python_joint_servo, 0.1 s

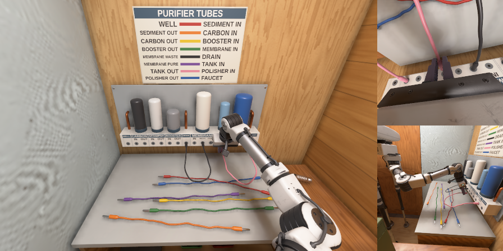R joints 55 82 -71 83 69 -84 22, 897 -165 141, 43 1 -90, -2 100 0, 12. Torso joints 659. Base. Head 0 28. Camera 261 0 619, 88 0 -47, 0 -100 0
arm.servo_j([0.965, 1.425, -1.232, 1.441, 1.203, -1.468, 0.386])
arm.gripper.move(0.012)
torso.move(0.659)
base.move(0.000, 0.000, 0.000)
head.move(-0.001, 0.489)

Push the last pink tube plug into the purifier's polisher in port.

arm.servo_j([0.947, 1.429, -1.230, 1.410, 1.201, -1.462, 0.375])
arm.gripper.move(0.000)
head.move(0.001, 0.490)
